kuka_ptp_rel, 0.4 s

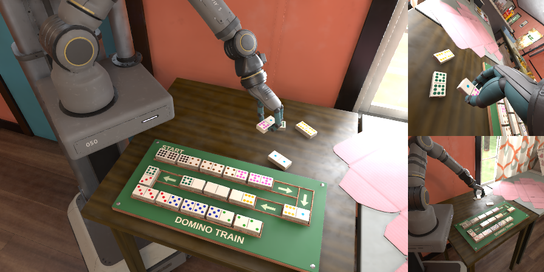R joints -96 42 -39 109 -22 18 82, 337 377 63, 0 0 -100, 99 14 0, 23, tips 12 21 104, 17 57 105, 3 57 105. Torso joints 505. Base. Camera 768 -93 637, -60 37 -71, 54 84 -2

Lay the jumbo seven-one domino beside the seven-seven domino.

PTP_REL {A1 13.63, A2 8.44, A3 1.68, A4 -16.99, A5 8.03, A6 19.13, A7 8.43}
GRIP(8.3)
SET_torso({t1 -1.2})
